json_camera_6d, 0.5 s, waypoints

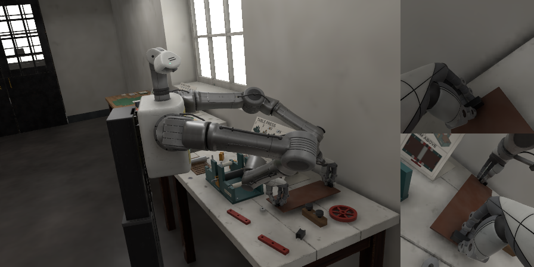R 340 301 1393, 11 95 30, 92 -22 34, 8, tips 16 36 134, 25 60 136, 6 61 136, -11 54 131. L 612 233 1503, 11 95 31, -91 22 -34, 8, tips 16 -37 134, 26 -61 136, 7 -62 135, -11 -56 132. Base. Camera 794, -11 -95 -31
{"right": {"position": [0.340, 0.301, 1.393], "rotation": [-0.386, -0.235, 0.892, 0.915, -0.218, 0.339], "gripper": 0.008, "thumb": [0.016, 0.036, 0.134], "index": [0.025, 0.060, 0.136], "middle": [0.006, 0.061, 0.136], "ring": [-0.011, 0.054, 0.131]}, "left": {"position": [0.612, 0.233, 1.503], "rotation": [0.390, 0.242, -0.889, -0.914, 0.216, -0.342], "gripper": 0.008, "thumb": [0.016, -0.037, 0.134], "index": [0.026, -0.061, 0.136], "middle": [0.007, -0.062, 0.135], "ring": [-0.011, -0.056, 0.132]}, "base": [0.000, 0.000, 0.000]}

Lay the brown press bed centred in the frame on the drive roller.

{"right": {"position": [0.341, 0.250, 1.358], "rotation": [-0.386, -0.235, 0.892, 0.916, -0.216, 0.339], "gripper": 0.000, "thumb": [0.019, 0.067, 0.121], "index": [0.021, 0.042, 0.128], "middle": [0.005, 0.048, 0.130], "ring": [-0.011, 0.055, 0.131]}, "left": {"position": [0.613, 0.182, 1.467], "rotation": [0.386, 0.242, -0.890, -0.916, 0.214, -0.339], "gripper": 0.000, "thumb": [0.019, -0.068, 0.120], "index": [0.021, -0.041, 0.127], "middle": [0.006, -0.054, 0.131], "ring": [-0.011, -0.056, 0.132]}, "base": [0.000, 0.000, 0.000]}
